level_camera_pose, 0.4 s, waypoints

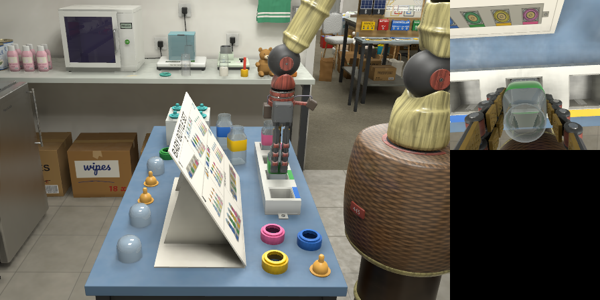R 151 492 1103, 0 100 0, 0 0 100, 53. Base. Camera 578, 0 39 92, 100 -1 0
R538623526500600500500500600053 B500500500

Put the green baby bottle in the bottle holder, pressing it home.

R538626526500600500500500600040
